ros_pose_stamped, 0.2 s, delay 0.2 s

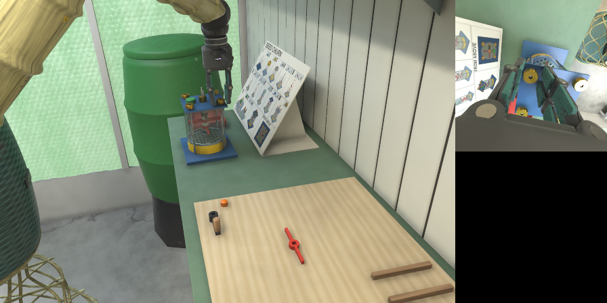R 741 81 194, 0 0 -100, -98 19 0, 32. Base. Camera 445 -900 555, 26 84 -47, 94 -33 -6
pose: {position: {x: 0.7414, y: 0.0807, z: 0.1938}, orientation: {x: 0.635, y: -0.773, z: -0.002, w: 0.001}}
gripper: {position: 0.0320}
base: {forward: 0.0000, left: 0.0000, turn_left: 0.000}

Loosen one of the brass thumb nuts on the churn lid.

pose: {position: {x: 0.7422, y: 0.0800, z: 0.1934}, orientation: {x: 0.632, y: -0.775, z: -0.002, w: 0.001}}
gripper: {position: 0.0171}
